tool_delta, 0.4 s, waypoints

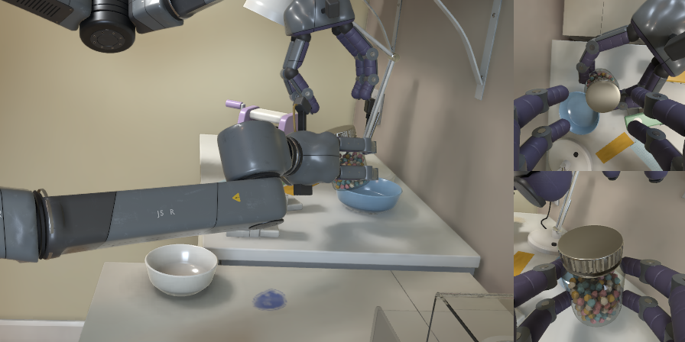R 180 272 953, 65 22 73, 76 -31 -58, 54, tips 22 -42 175, 22 31 175, -22 34 175, -22 -42 176. L 145 162 968, 31 94 -10, -94 29 -18, 71, tips 22 45 176, 22 -45 176, -22 -45 176, -22 45 176. Camera 390, 3 30 95, 100 -8 0

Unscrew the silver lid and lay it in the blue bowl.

R501500500500500500485t500525494i500458483m500456482r500552481 L500500499500500500501t500500500i500500500m500500500r500500500
